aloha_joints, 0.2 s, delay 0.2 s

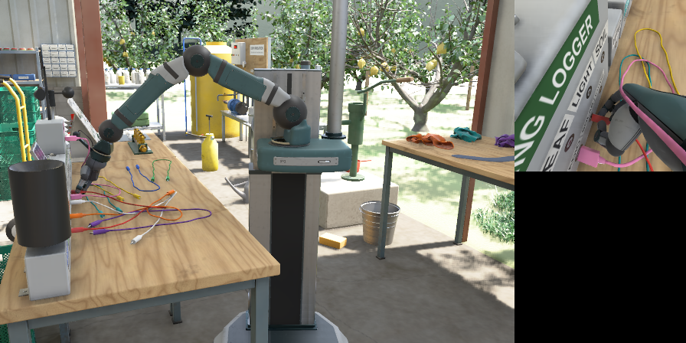R joints 85 55 79 19 97, 154 -694 31, 63 -36 -68, -77 -26 -58, 0, tips 12 38 105, 18 58 109, 7 45 63. Torso joints 656. Base. Camera 1569 -142 482, -97 2 -25, 2 100 1
[1.482, 0.963, 1.379, 0.339, 1.685, 0.00, 0.012, 0.038, 0.105, 0.018, 0.058, 0.109, 0.007, 0.045, 0.063, 0.656, 0.000, 0.000, 0.000]

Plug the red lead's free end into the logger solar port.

[1.475, 0.972, 1.359, 0.329, 1.694, 0.00, 0.022, 0.065, 0.083, 0.025, 0.028, 0.083, 0.007, 0.045, 0.063, 0.657, 0.000, 0.000, 0.000]
